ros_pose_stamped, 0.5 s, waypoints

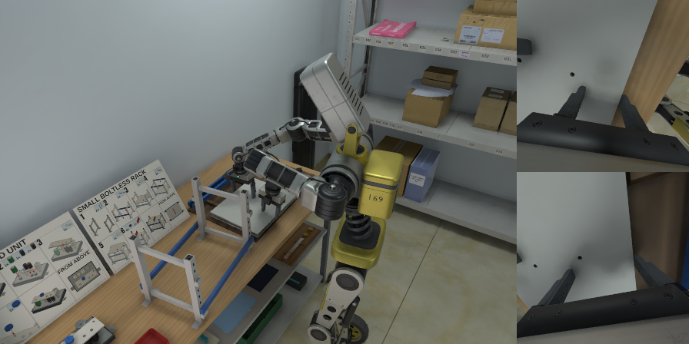R 554 -182 848, -8 2 -100, 98 -18 -8, 106. L 383 -99 845, 11 -2 -99, -98 18 -12, 61. Base. Camera -140 1116 1943, 36 -75 -55, -91 -41 -3
right_pose: {position: {x: 0.5537, y: -0.1818, z: 0.8484}, orientation: {x: -0.769, y: -0.638, z: 0.025, w: 0.031}}
right_gripper: {position: 0.1059}
left_pose: {position: {x: 0.3825, y: -0.0986, z: 0.8453}, orientation: {x: -0.638, y: 0.768, z: -0.043, w: 0.039}}
left_gripper: {position: 0.0612}
base: {forward: 0.0000, left: 0.0000, turn_left: 0.000}

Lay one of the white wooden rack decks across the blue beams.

right_pose: {position: {x: 0.5537, y: -0.1818, z: 0.9184}, orientation: {x: -0.766, y: -0.641, z: 0.030, w: 0.036}}
right_gripper: {position: 0.1038}
left_pose: {position: {x: 0.4048, y: -0.0996, z: 0.9253}, orientation: {x: -0.641, y: 0.765, z: -0.056, w: 0.043}}
left_gripper: {position: 0.0595}
